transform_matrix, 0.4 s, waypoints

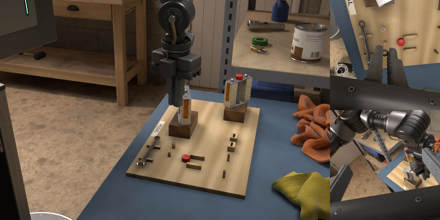R 398 -36 497, 36 90 -23, 91 -40 -15, 110. L 571 112 152, 1 0 -100, 99 -11 1, 9. Base. Camera 963 -623 558, -44 77 -46, 87 50 1
right matrix: 0.223 0.906 0.360 0.398 0.157 -0.397 0.904 -0.036 0.962 -0.145 -0.231 0.497; gripper: 0.110
left matrix: 0.110 0.994 0.010 0.571 0.994 -0.110 -0.002 0.112 -0.001 0.010 -1.000 0.152; gripper: 0.009
base: 0.000 0.000 0.000

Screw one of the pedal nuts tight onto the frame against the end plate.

right matrix: 0.223 0.906 0.360 0.398 0.157 -0.398 0.904 -0.036 0.962 -0.145 -0.231 0.497
left matrix: -0.721 0.692 0.003 0.564 0.692 0.721 -0.002 0.159 -0.004 0.001 -1.000 0.174; gripper: 0.000
